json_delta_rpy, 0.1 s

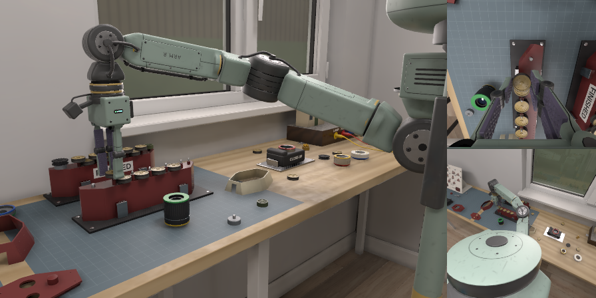R 544 550 894, 0 0 -100, 98 21 0, 31. Base. Camera -202 725 1113, 84 -49 -24, -51 -86 0

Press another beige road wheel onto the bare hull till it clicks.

{"arm": {"position": {"x": -0.2, "y": 0.5, "z": -3.7}, "grip": 0.00}}
